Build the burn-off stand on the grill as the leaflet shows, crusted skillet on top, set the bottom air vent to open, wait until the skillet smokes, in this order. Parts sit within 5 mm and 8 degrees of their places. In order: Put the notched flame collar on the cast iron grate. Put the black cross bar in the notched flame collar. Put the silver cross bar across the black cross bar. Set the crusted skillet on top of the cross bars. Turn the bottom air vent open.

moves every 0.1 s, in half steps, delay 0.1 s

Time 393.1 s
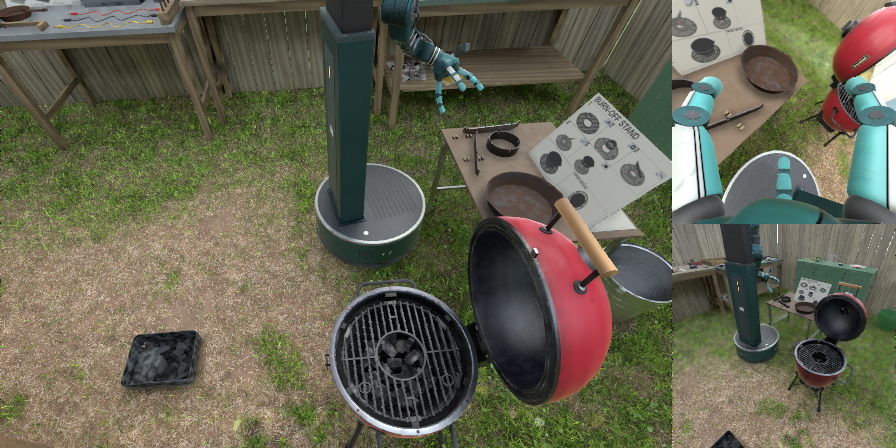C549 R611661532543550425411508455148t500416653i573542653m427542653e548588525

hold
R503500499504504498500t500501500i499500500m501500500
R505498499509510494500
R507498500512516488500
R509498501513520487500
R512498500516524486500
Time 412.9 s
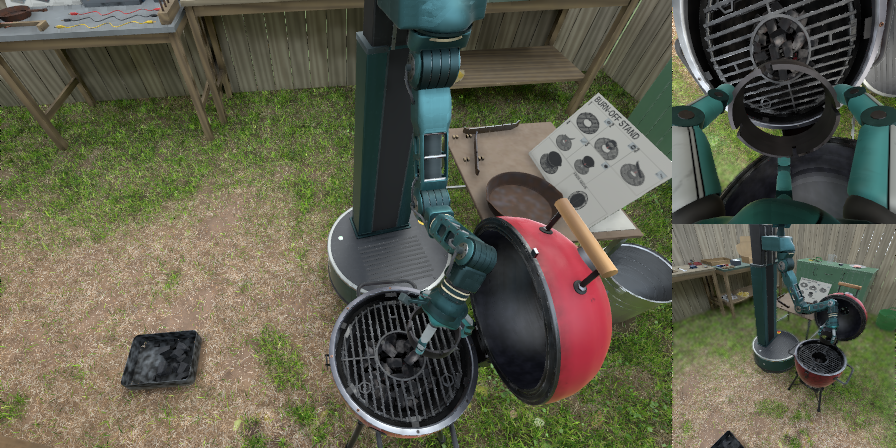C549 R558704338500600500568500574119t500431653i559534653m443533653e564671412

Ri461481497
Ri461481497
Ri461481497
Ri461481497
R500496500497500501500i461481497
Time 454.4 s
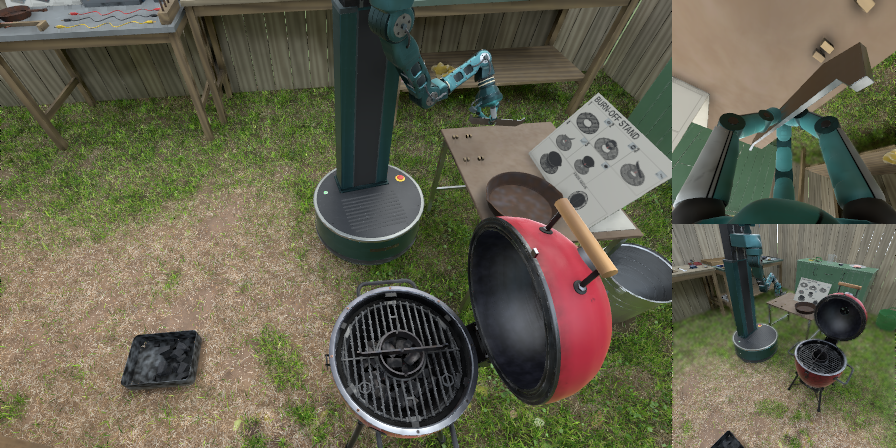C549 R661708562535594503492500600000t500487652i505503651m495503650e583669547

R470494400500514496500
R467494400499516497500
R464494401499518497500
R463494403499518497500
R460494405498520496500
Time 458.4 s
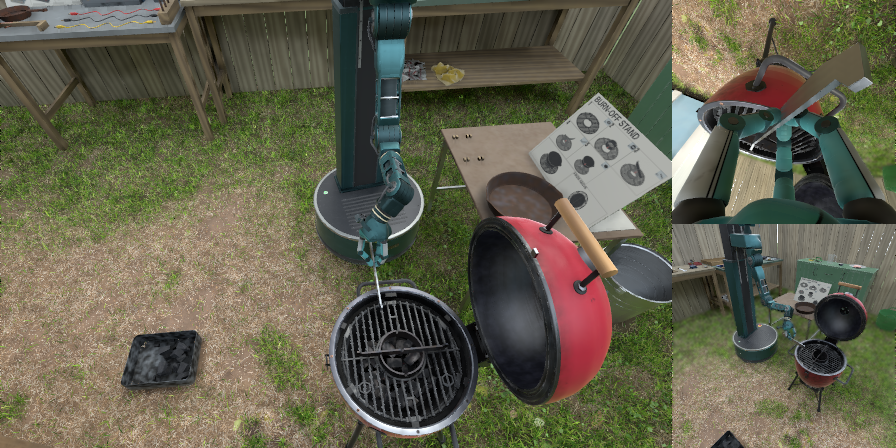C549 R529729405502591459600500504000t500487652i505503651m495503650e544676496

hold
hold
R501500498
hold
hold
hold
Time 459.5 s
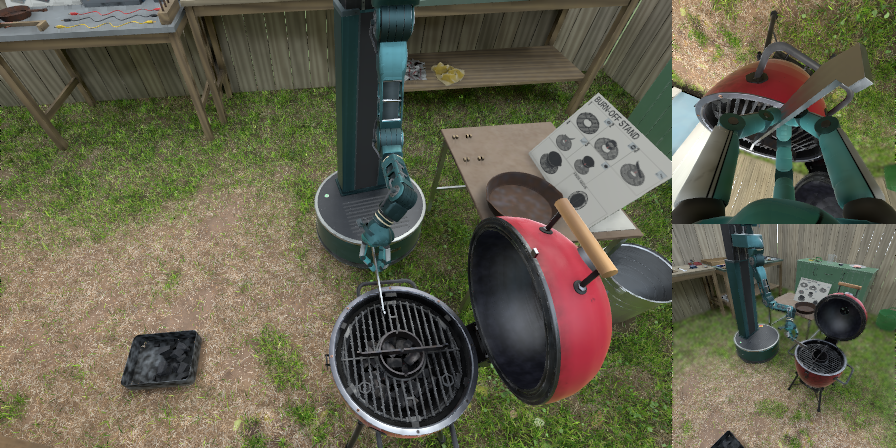C549 R531729398502591459600500504000t500487652i505503651m495503650e545676490

B556500501
B560500500
B562500500
B560500501
B555500501
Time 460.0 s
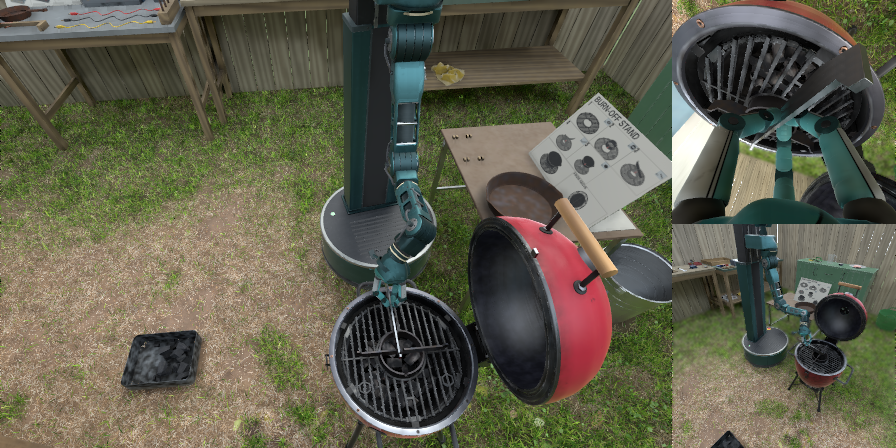C549 R538730366502591459600500504000t500487652i505503651m495503650e552676460

B546500500
B535500500
B523500500
B511500500
hold
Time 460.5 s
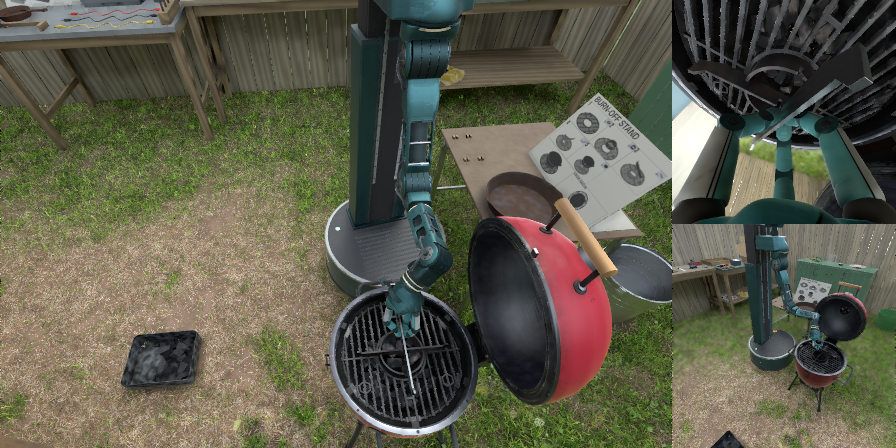C549 R543730347502591459600500504000t500487652i505503651m495503650e557676438

hold
hold
hold
hold
hold
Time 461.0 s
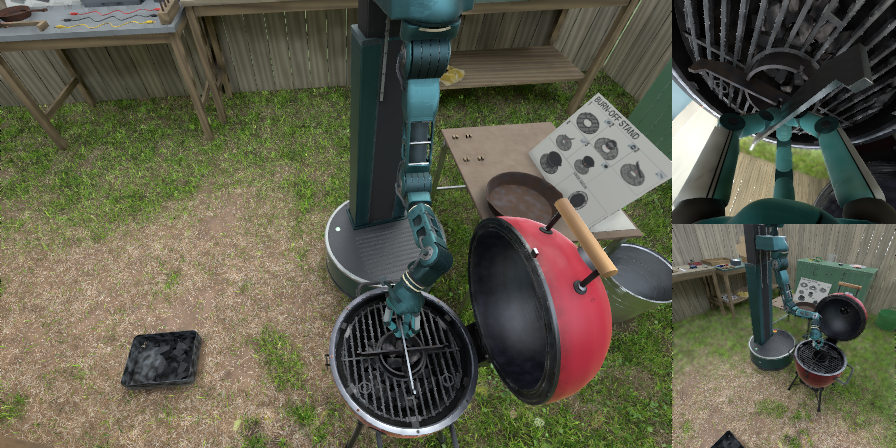C549 R543730347502591459600500504000t500487652i505503651m495503650e557676438

hold
R500502500493500500500
R500510500486502501500
R501520503483502501500
R501526503483500501500
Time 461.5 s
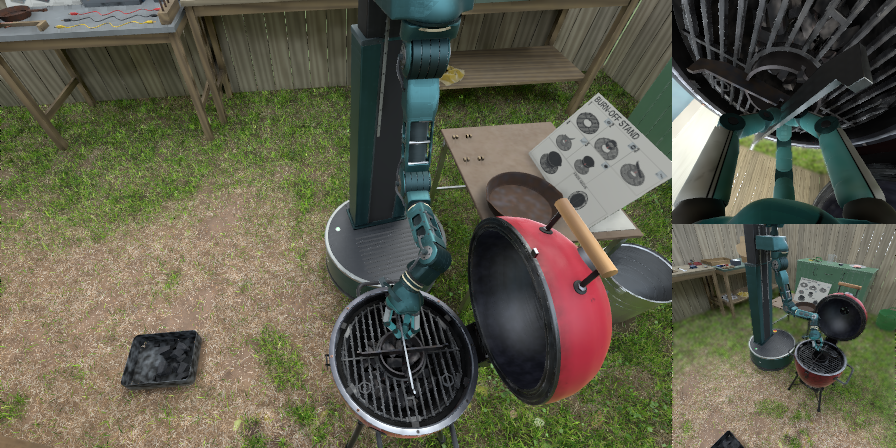C549 R543731347501588453600501503000t500487652i505503651m495503650e558677440

R500526500490500501500
R500520500
R500510500497500501500
hold
hold
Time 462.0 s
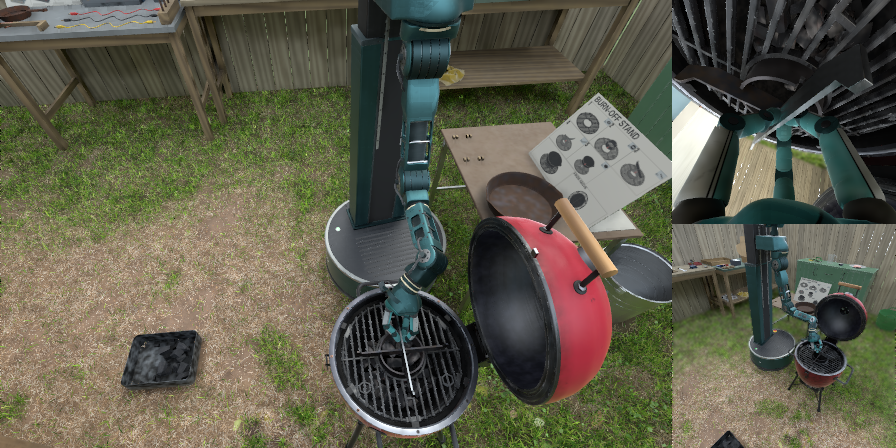C549 R543737347501585448600502503000t500487652i505503651m495503650e558678443

hold
hold
hold
R497498501
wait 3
R502500501502500501500
R504502500503500502500
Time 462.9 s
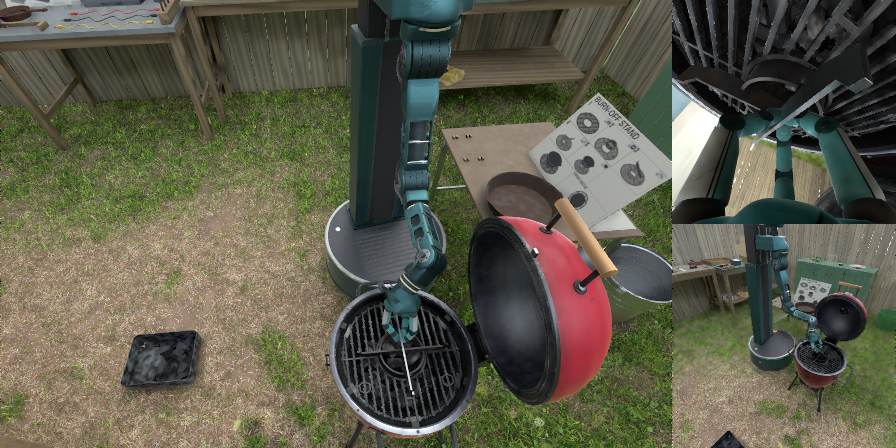C549 R543737347500585448600502503000t500487652i505503651m495503650e558678443

R505504499
R503508499
R500510500
R500508500
R500508500
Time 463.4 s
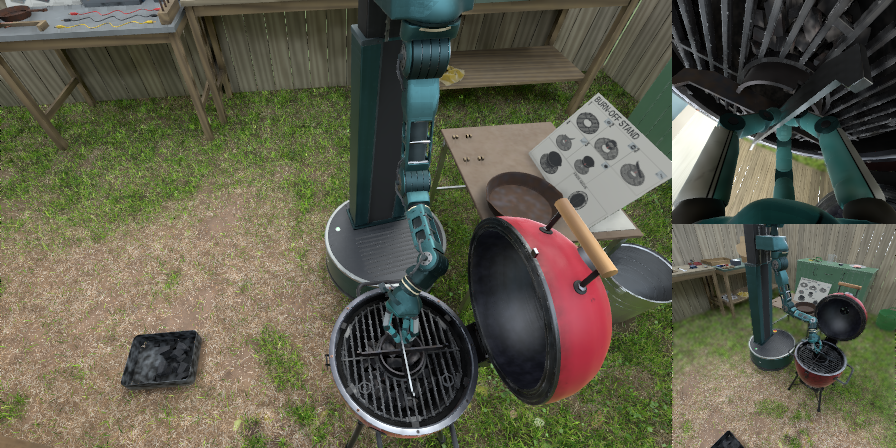C549 R543739347500586449600502503000t500487652i505503651m495503650e558678442

R500510500
R500510500
R500510500500500500500
R500508500
R499512502
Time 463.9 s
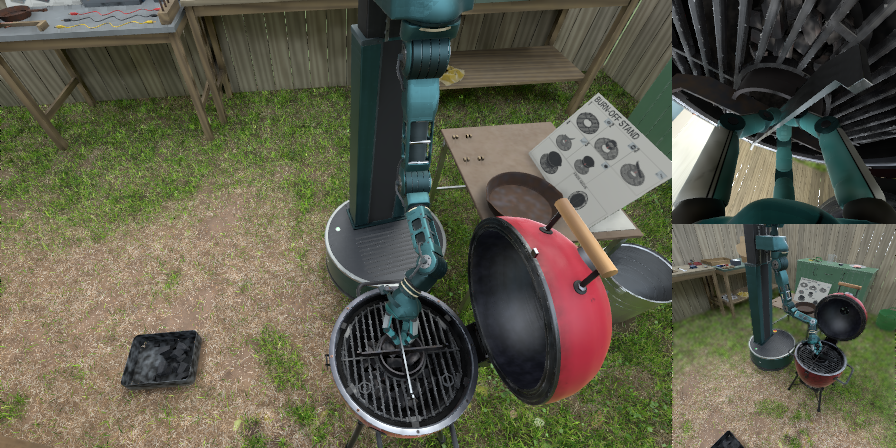C549 R543742346500586449600502503000t500487652i505503651m495503650e558677441

R501516503
R500498500
R499498502
hold
hold
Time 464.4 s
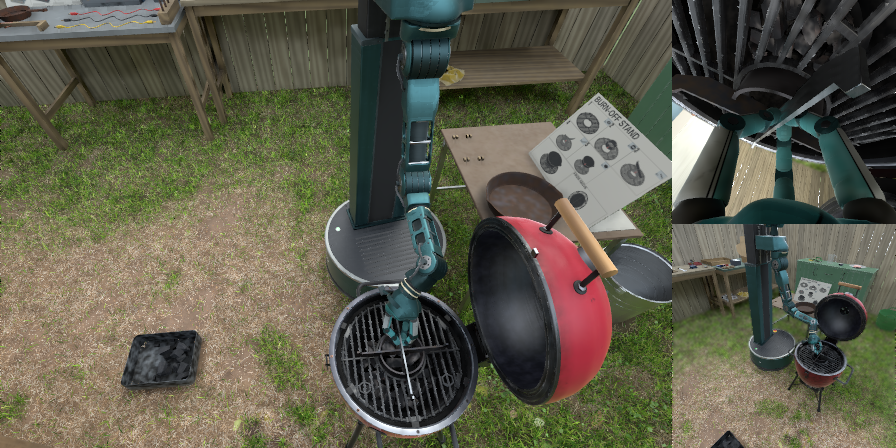C549 R543742346500586450600502503000t500487652i505503651m494503650e558677440

hold
hold
R501500503
R501506503
R501510503
R501514503
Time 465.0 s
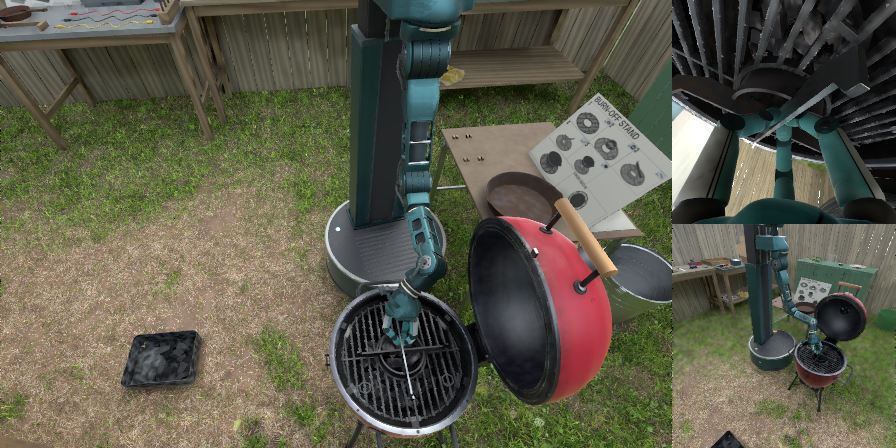C549 R543742346500586449600502503000t500487652i505503651m494503650e558677440

R501518503
hold
R500500500
hold
hold
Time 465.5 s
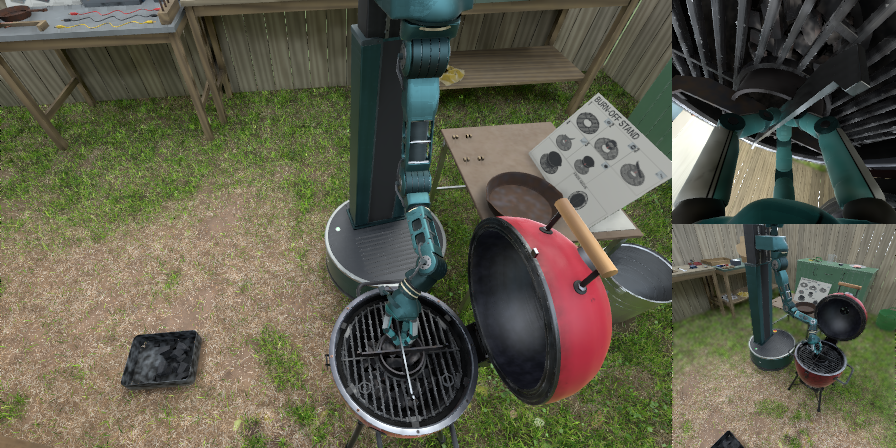C549 R543742346500587450600502503000t500487652i505503651m494503650e558677440

hold
hold
hold
R501502503506500501500
R500502500513500501500
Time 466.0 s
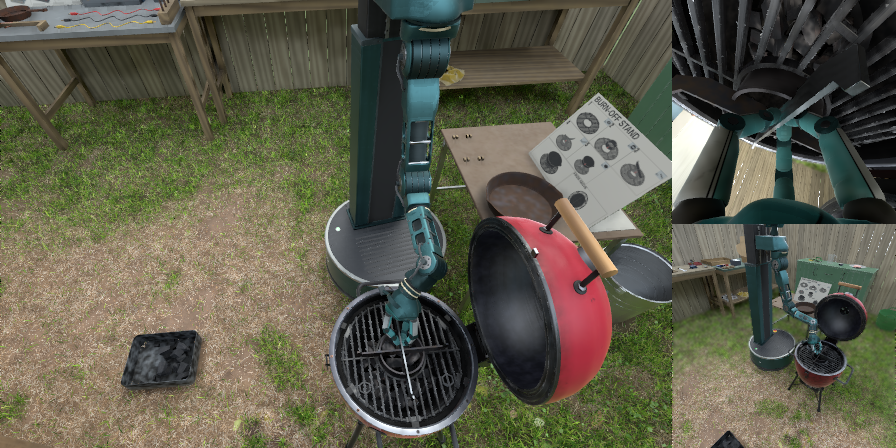C549 R543742346500587450600502503000t500487652i505503651m494503650e558677440

R500502500518500502500
R500502500518500502500
R500502500516498500500
R500502500512498500500
hold
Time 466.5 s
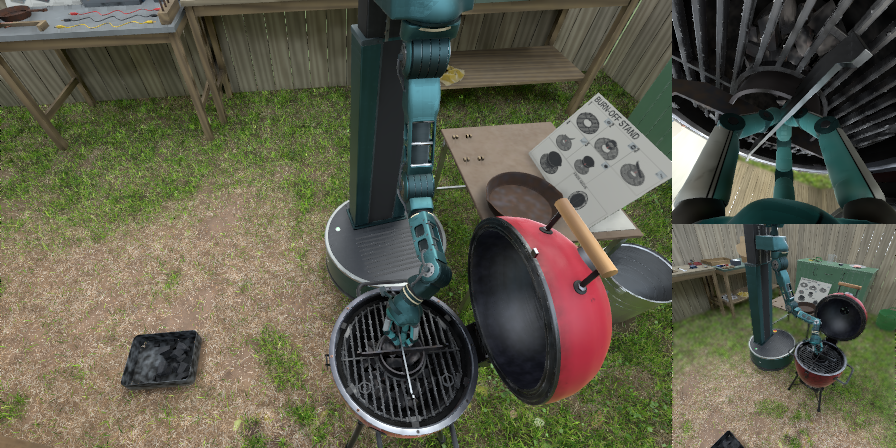C549 R543743346499593464600502504000t500487652i505503651m495503650e558674433

hold
R500498500
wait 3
R500498500
hold
Rm523487480
Ri475486478
Rt500522487i477486479m521488482
R500500500t500511494i489494491m510494492
Rt500499500i502501500m498501500
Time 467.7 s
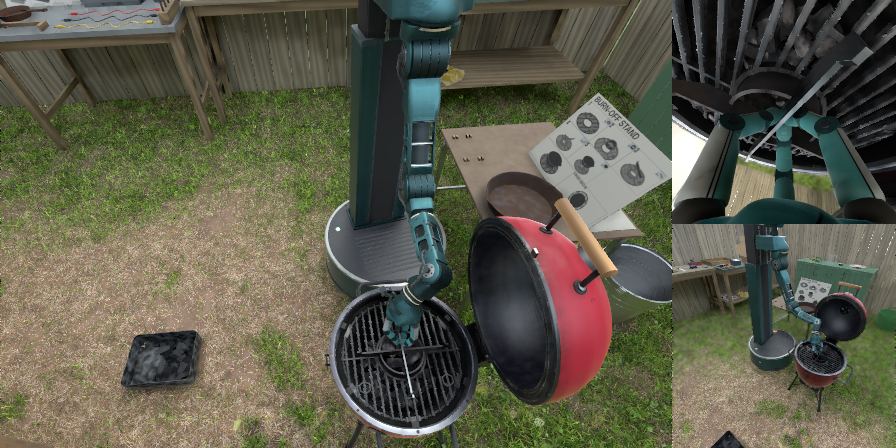C549 R543743346499594465600502505000t500487652i505503651m495503649e558674432

Ri503502500m496502500
Rt500499500i504502501m496502501
Rt500499499i504502500m497502500
Rt500497499i504503500m497502500
Rt500495499i510506501m495503501
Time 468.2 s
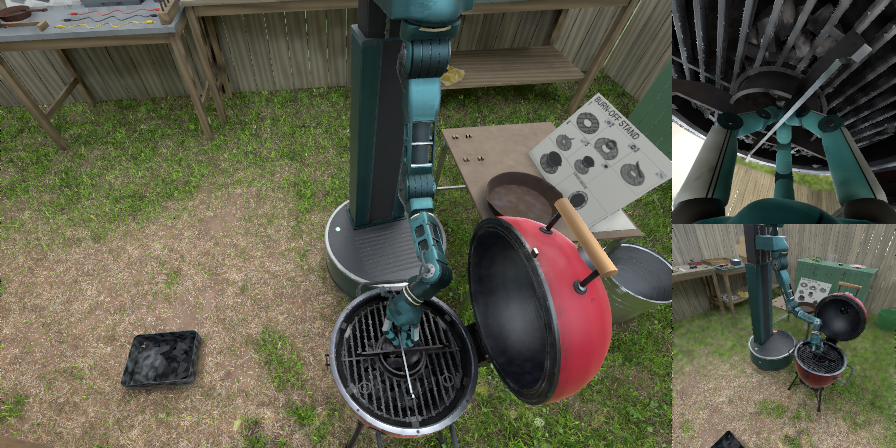C549 R543742346499594465600502504007t500484652i507504650m490506650e558674432

Rt500496501i511506503m494503502
R500498500t500499501i512507503
R502496501t500501501i511506504m497502502
R502484501
R501472503i507504503
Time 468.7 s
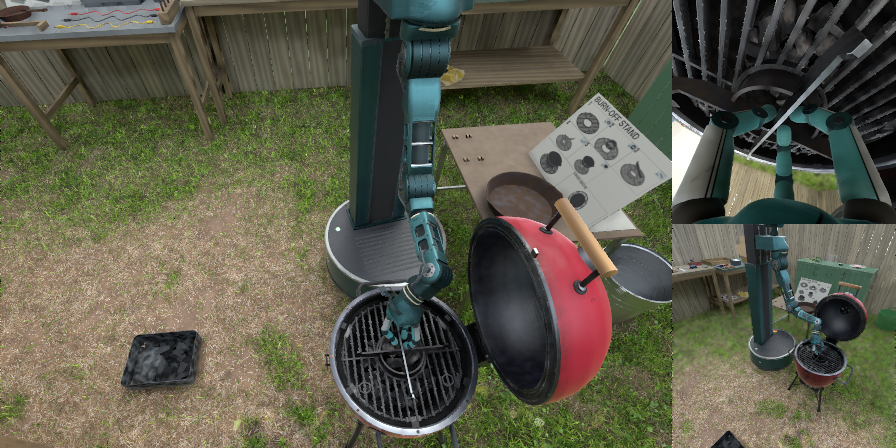C549 R543741346499594465600502504020t500481652i515509651m485509651e558674432

R500460500i502501501
R500456500i497498500
R500462500i495497499
R500472500
R500482500
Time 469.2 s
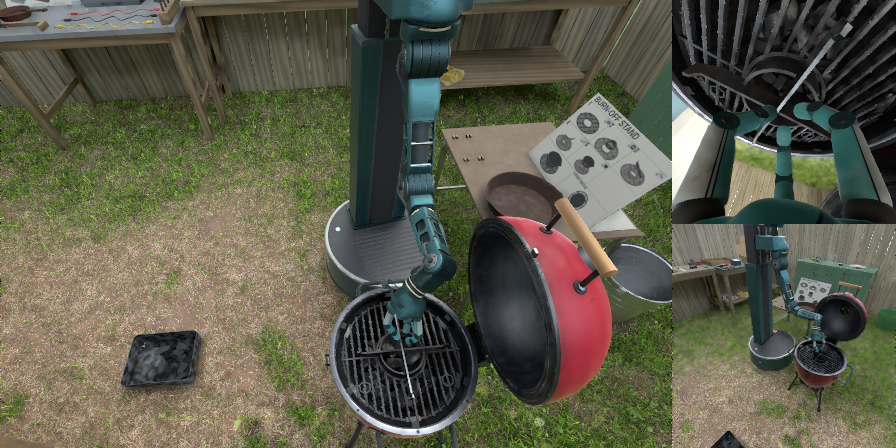C549 R543731346499594465600502505022t500481653i518510653m484509652e558675434

hold
hold
hold
B495500500
B483500500
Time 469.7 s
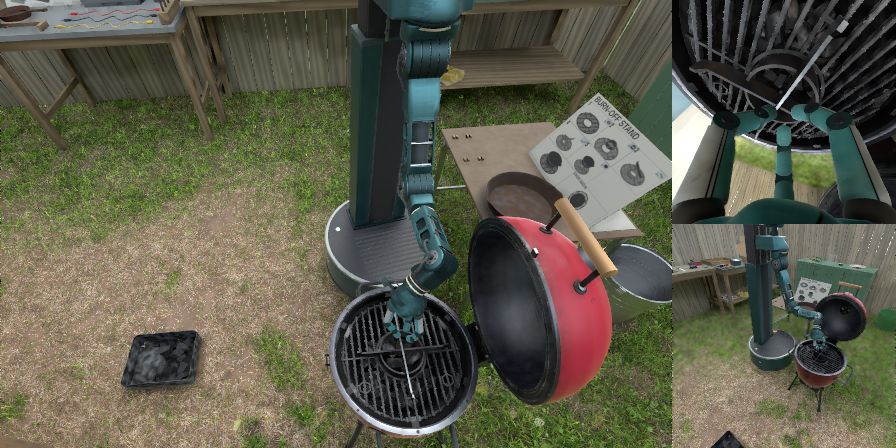C549 R543729346499594465600502505021t500481653i517510653m484509652e558675434

B468500501
B455500501
B447500501
B446500501
B451500501
